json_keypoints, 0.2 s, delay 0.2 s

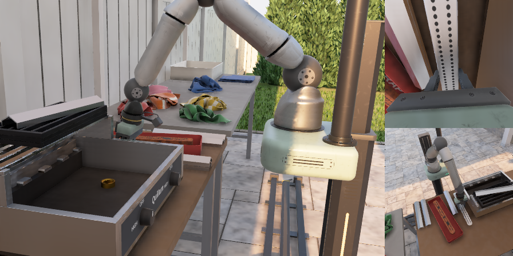R 569 101 13, 17 -1 -98, 3 100 0, 44. Camera 111 1259 441, 20 -95 -26, -98 -21 3
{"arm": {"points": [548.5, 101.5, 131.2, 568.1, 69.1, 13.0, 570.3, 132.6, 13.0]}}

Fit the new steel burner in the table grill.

{"arm": {"points": [548.8, 101.7, 157.5, 568.4, 74.2, 39.3, 570.2, 127.6, 39.3]}}
